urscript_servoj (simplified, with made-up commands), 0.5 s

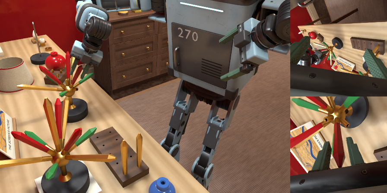R joints 90 58 -87 123 55 -99 14, 440 -326 229, 33 -35 -88, -67 57 -48, 32. L joints 78 73 -45 134 -51 76 -162, 276 187 401, -14 -69 -71, 65 48 -59, 110. Torso joints 502. Base. Camera 921 436 697, -64 -54 -55, -66 75 2
right: servoj([1.5738, 1.0137, -1.5127, 2.1507, 0.9582, -1.7257, 0.2524])
right: rq_move(180)
left: servoj([1.3578, 1.2661, -0.7882, 2.3303, -0.8936, 1.3257, -2.8246])
left: rq_move(0)
set_torso([0.502])
set_base([0.000, 0.000, 0.0000])

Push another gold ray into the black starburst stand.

right: servoj([1.5999, 1.0067, -1.4857, 2.1795, 1.0057, -1.7719, 0.2650])
right: rq_move(172)
left: servoj([1.3560, 1.2672, -0.7887, 2.3301, -0.8935, 1.3252, -2.8263])
set_base([0.000, 0.000, -0.0001])
